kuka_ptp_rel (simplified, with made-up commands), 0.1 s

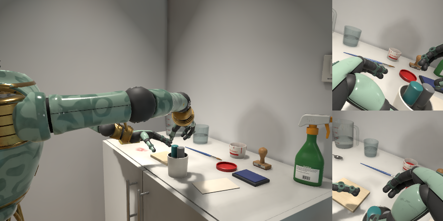R joints 95 10 77 49 -68 -35 36, 565 35 134, -9 56 -82, 99 15 0, 42, tips 13 12 104, 18 67 105, 3 66 105. L joints 69 49 87 97 -7 24 -17, 535 92 90, 39 -83 -41, -91 -42 0, 81, tips 13 10 103, 18 -89 104, 3 -89 105. Torso joints 642. Camera 83 -670 367, 52 84 -17, 85 -52 1

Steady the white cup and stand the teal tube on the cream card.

R: PTP_REL {A1 -0.31, A2 0.10, A3 -0.21, A4 0.20, A5 -0.08, A6 0.44, A7 0.03}
R: GRIP(42.0)
L: PTP_REL {A1 -0.91, A2 -0.90, A3 0.48, A4 -1.11, A5 -0.90, A6 -0.16, A7 0.36}
